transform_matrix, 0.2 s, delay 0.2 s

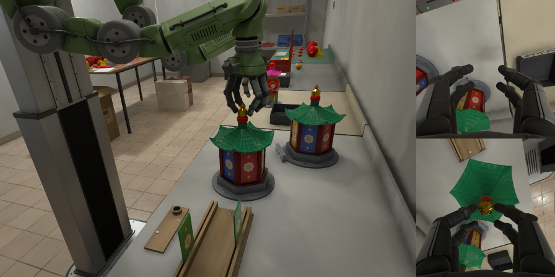R 562 2 229, -1 0 -100, -93 36 0, 30, tips 18 -23 147, 18 23 147, -18 23 147, -18 -23 147. L 534 325 180, 7 -2 -100, 26 97 0, 44, tips 18 30 147, 18 -30 146, -18 -30 147, -18 30 147. Base. Camera 704 -679 473, -32 84 -43, 94 33 -6
right matrix: -0.364 -0.932 -0.005 0.562 -0.932 0.364 0.000 0.002 0.002 0.005 -1.000 0.229; gripper: 0.030; thumb: 0.018 -0.023 0.147; index: 0.018 0.023 0.147; middle: -0.018 0.023 0.147; ring: -0.018 -0.023 0.147
left matrix: -0.964 0.256 0.068 0.534 0.255 0.967 -0.020 0.325 -0.070 -0.002 -0.998 0.180; gripper: 0.044; thumb: 0.018 0.030 0.147; index: 0.018 -0.030 0.146; middle: -0.018 -0.030 0.147; ring: -0.018 0.030 0.147
base: 0.000 0.000 0.000

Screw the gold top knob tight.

right matrix: 0.481 -0.877 -0.005 0.548 -0.877 -0.481 0.000 0.000 -0.002 0.004 -1.000 0.230; middle: -0.018 0.024 0.147; ring: -0.018 -0.022 0.147
left matrix: -0.964 0.256 0.068 0.534 0.255 0.967 -0.019 0.325 -0.070 -0.001 -0.998 0.180; middle: -0.018 -0.030 0.146
